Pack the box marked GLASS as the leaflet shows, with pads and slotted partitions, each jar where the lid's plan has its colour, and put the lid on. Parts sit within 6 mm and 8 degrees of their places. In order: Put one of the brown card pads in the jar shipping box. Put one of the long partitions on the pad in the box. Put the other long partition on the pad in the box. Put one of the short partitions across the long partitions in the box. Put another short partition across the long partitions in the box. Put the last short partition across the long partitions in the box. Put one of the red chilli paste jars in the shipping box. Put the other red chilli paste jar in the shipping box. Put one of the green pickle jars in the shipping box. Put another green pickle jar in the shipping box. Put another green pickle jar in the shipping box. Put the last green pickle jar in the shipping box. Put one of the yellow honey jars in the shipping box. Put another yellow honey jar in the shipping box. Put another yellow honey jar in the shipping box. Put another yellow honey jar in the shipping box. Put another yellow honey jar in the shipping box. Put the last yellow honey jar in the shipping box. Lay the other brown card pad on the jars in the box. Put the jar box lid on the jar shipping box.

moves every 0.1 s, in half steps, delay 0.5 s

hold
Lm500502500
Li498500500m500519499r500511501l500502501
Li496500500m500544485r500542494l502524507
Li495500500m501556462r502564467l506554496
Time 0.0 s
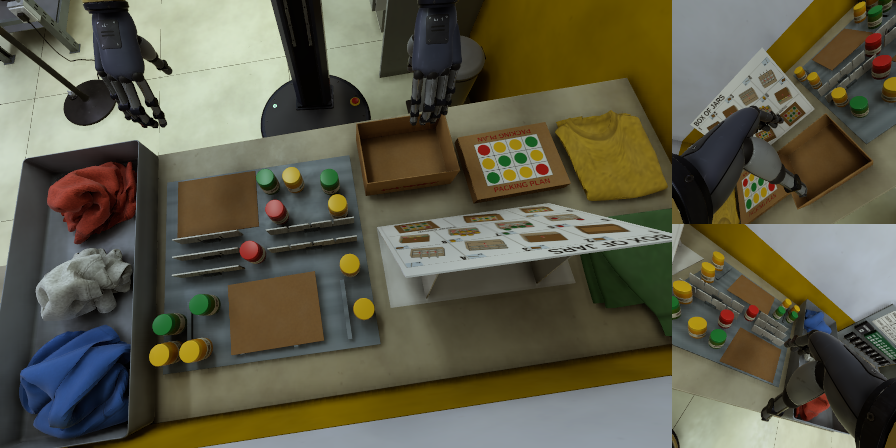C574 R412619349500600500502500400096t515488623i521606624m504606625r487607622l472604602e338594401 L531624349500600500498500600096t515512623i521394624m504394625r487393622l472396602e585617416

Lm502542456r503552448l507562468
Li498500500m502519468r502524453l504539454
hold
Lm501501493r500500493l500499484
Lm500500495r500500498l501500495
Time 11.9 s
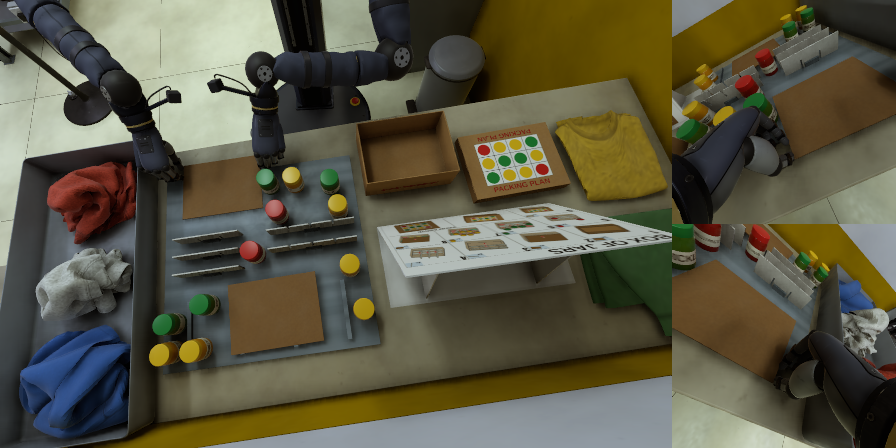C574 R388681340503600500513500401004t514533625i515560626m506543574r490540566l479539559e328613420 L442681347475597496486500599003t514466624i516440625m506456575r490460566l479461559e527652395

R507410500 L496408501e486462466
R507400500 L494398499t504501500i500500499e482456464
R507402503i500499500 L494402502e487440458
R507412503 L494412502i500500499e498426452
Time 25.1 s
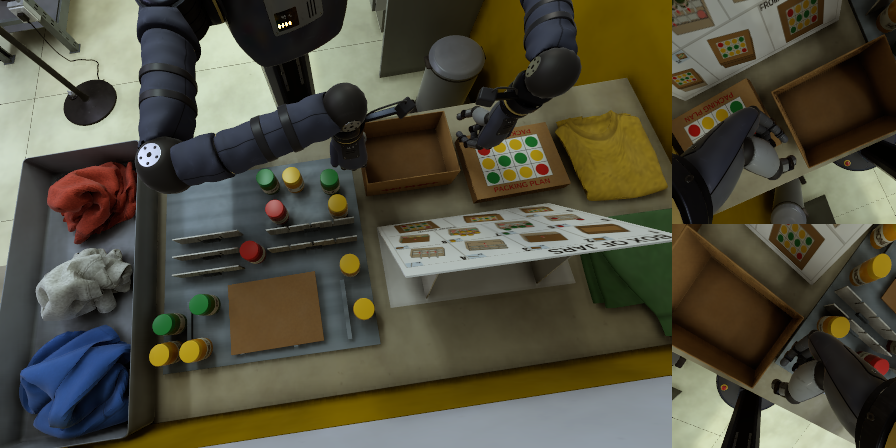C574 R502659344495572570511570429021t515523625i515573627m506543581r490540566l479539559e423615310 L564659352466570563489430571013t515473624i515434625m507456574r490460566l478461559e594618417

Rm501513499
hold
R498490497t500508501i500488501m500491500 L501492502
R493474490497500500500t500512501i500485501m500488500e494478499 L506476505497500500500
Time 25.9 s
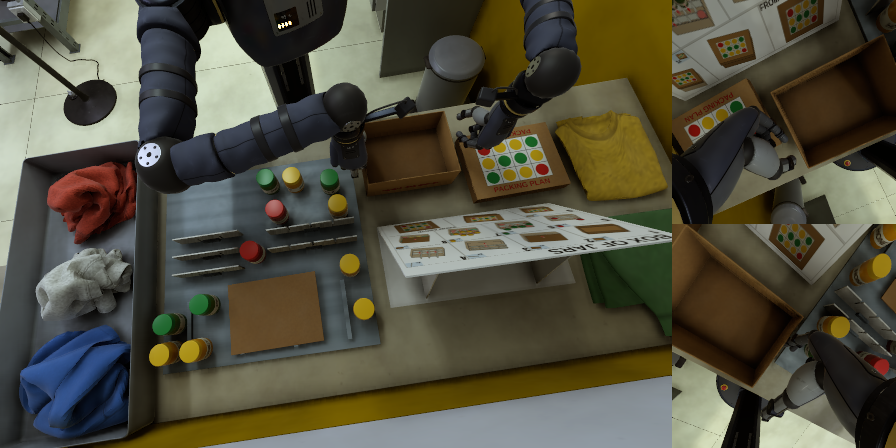C574 R502658343495572570511570429093t515492624i524599625m506601625r490540566l479539559e423615309 L564658352466570563489430571013t515473624i515434625m507456574r490460566l478461559e594618417

R443496427462500498500t500512500i500489500m500488500 L546486536470504485500
R443498427462500498500t500511500i500488500m500488500 L547486535468504486500
R442498429462500498500t500509500i500487500m500488500 L547486535468504486500
R442498429462500498500t500509500i500489500m500488500 L546488536470504485500
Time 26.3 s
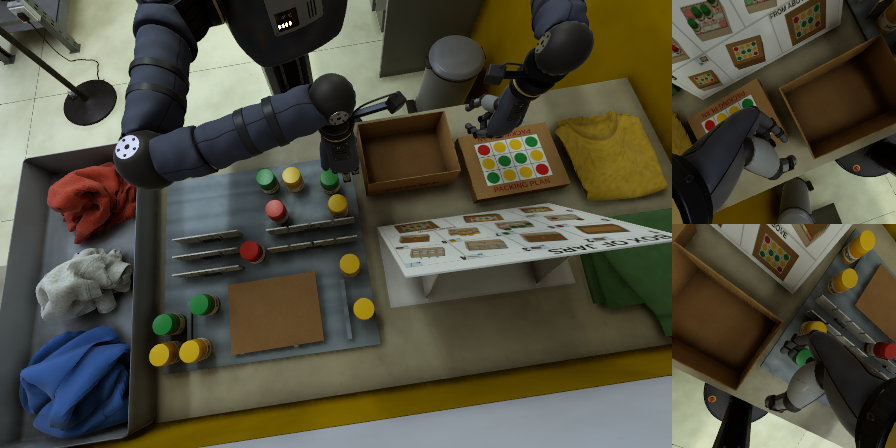C574 R495654334496582557512557419065t515507624i524585626m506588625r490540566l479539559e415608309 L570653356471579554487441579013t515473624i515434625m507456574r490460566l478461559e596615426

R444502432462500498500t500509500i500494500m500494500e437496515 L546488536470504485500
R446508435462500498500t500505500i500497500m500494500e437496518 L546486536470504485500
R456524445469500498500t500503500e446510517 L544488535471502486500
R469548460479500498500t500502499i500498499m500498499 L540490533474502487500
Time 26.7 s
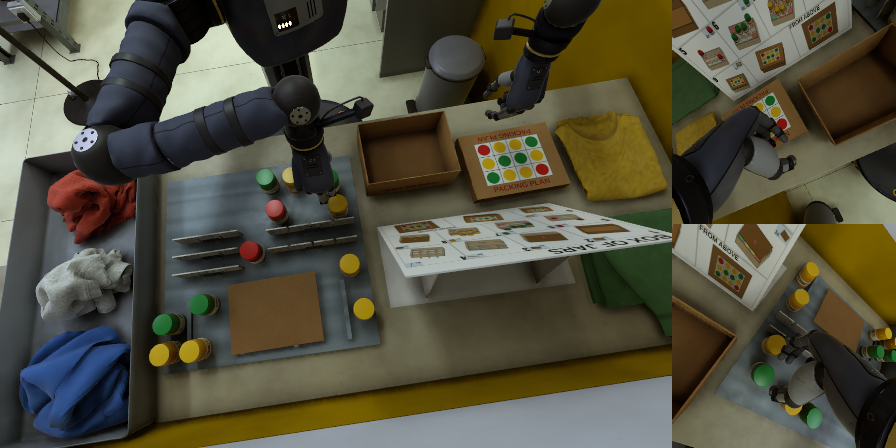C574 R483654317498595531513531406036t515520624i524570626m506573626r490540566l479539559e401606311 L580651363482592534484463592013t515473624i515434625m507456574r490460566l478461559e599615445

R483558476490500500500t501511497i499494498m500495498r500500498l500500499 L535492524479504491500
R493554490496500501500t500502499i500499499m500498499r500499500l501500500 L524496517485502493500
R498536497t501508498i499497499m500495499r500500499l500500499 L514498510490500497500
Rt501511497i499495499m500494498r500500497l500500497 L505498504496500498500
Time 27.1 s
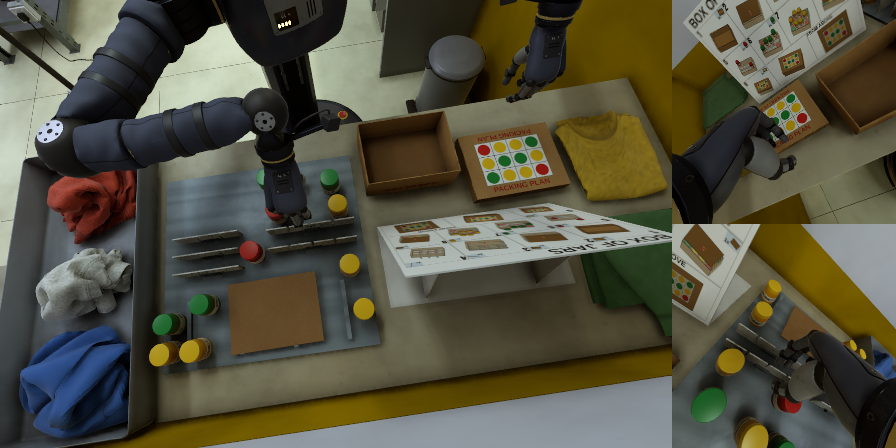C574 R471658301500600503513503401021t515528624i524563626m506564626r490540566l479539559e388607314 L592648370495599510484489598013t515473624i515434625m507456574r490460566l478461559e596613465

R500502500t501513496i499493498m500494497r500500497l501500497
Rt499493503i501505502m500505502r500500502l500500501 L500500500
Rr500500502l500500502
Rt499488504i501507502r500500502
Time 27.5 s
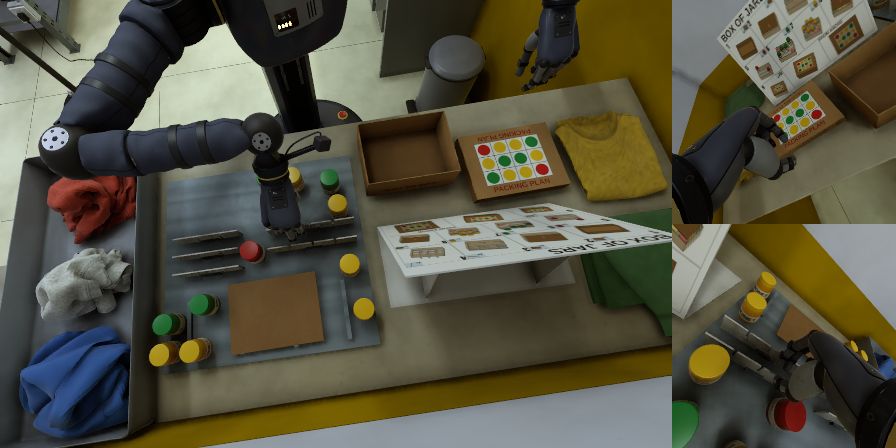C574 R469667299500600500513500401012t515533623i523560624m506561624r490540565l479539559e385612315 L596647373500600501485499599013t515473624i515434625m507456574r490460566l478461559e592611476

Rr500500501l500500501
hold
hold
R500512500
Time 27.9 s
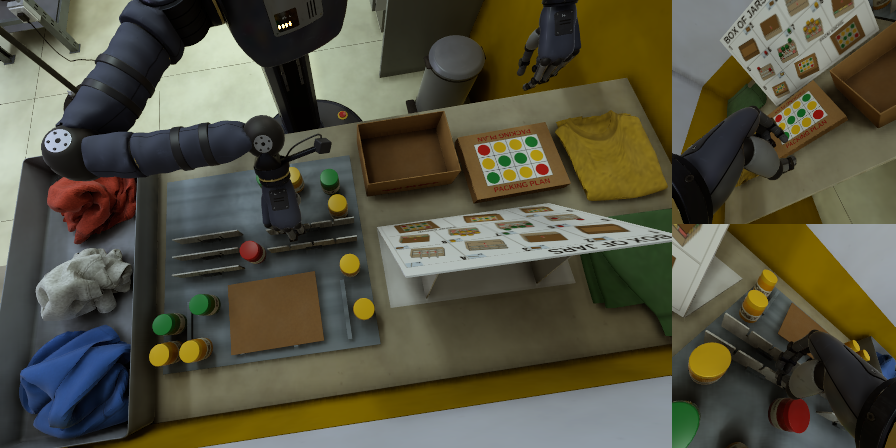C574 R469668299500600500513500401011t515535623i523561625m506561625r490540565l478539558e385612315 L597647373500600500485500599013t515473624i515434625m507456574r490460566l478461559e592610476

R500526500
R499530498502500499500
R499524498
R498514501
hold
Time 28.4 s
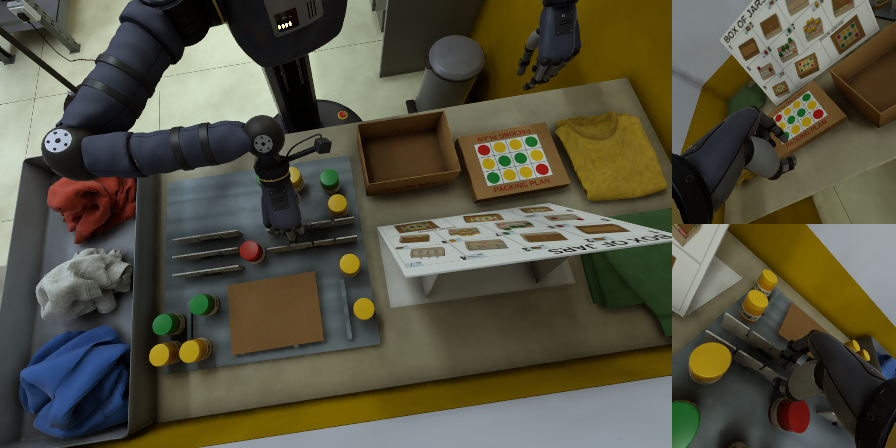C574 R469668299500600500513500401018t515531625i524563625m506563626r490540566l478539559e386612315 L597647373500600500485500599013t515473624i515434625m507456574r490460566l478461559e592610476

hold
hold
hold
Rt500507499i498495499m499494497
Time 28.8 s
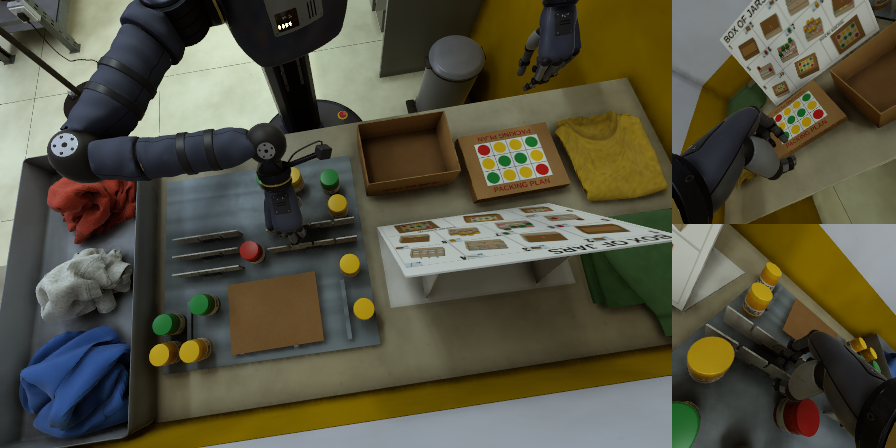C574 R469674299500600501513501401018t515531625i524563625m506563626r490540566l478539559e385615315 L597647373500600500485500599013t515473624i515434625m507456574r490460566l478461559e592610476

hold
Rt500507499m499494498
Rt501507499i499495499m499496499
Rt501507499i499495499m499496499
Rt501507499i499495499m499495499
Rt501508498i500494498m500495498
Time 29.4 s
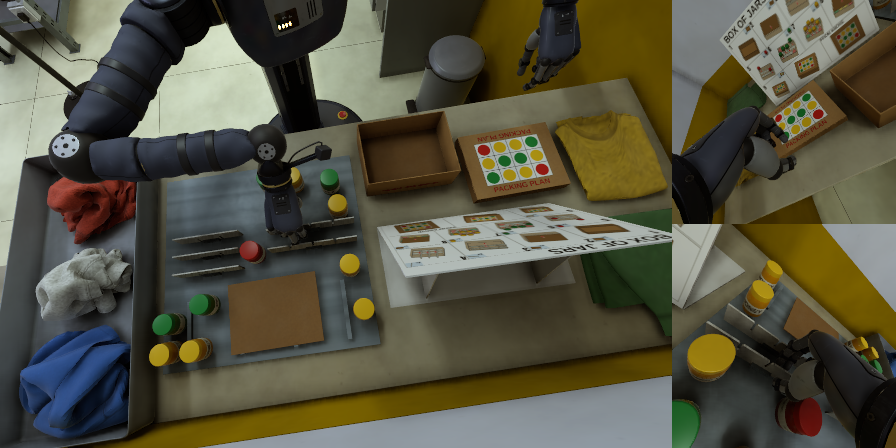C574 R469674299500600501513501401012t515533624i523561625m506560624r490540566l478539559e385615315 L597647373500600500485500599013t515473624i515434625m507456574r490460566l478461559e592610476

Rt501509498i500494498m500495498
Rt501511497i500494498m501494497
Rt501512496
Rt501515494
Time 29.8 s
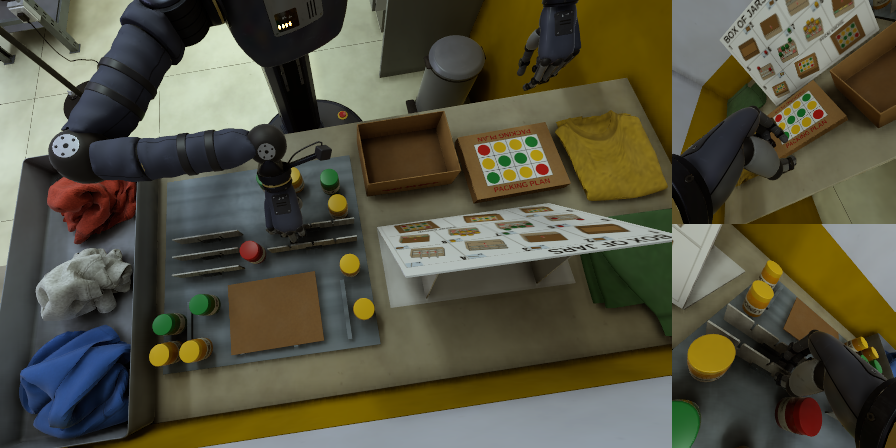C574 R469674299500600501513501401000t516540624i521555624m504555623r490540566l478539559e385615315 L597647373500600500485500599013t515473624i515434625m507456574r490460566l478461559e592610476

hold
R500496500
R500482500
R502462499e502476499
R500438500
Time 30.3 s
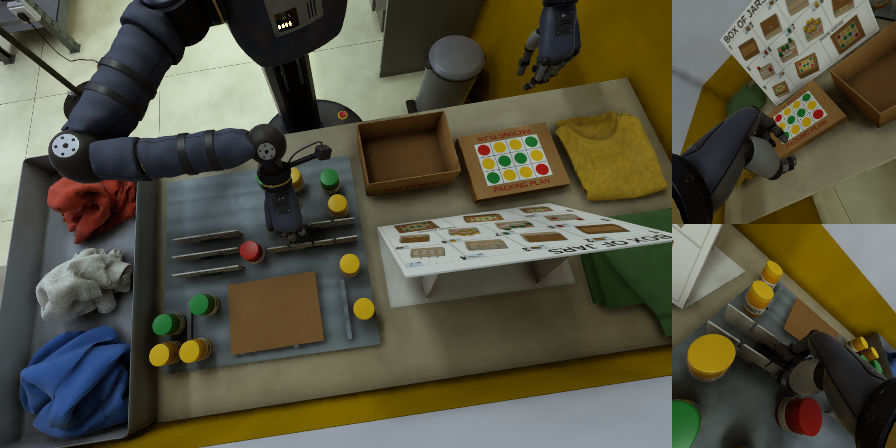C574 R469674299500600501513501401000t516541624i522555624m505554623r490540566l478539559e385615315 L597647373500600500485500599013t515473624i515434625m507456574r490460566l478461559e592610476

R501422502
R509416506
R522420514500498500500
R549448531500496500500e554468483
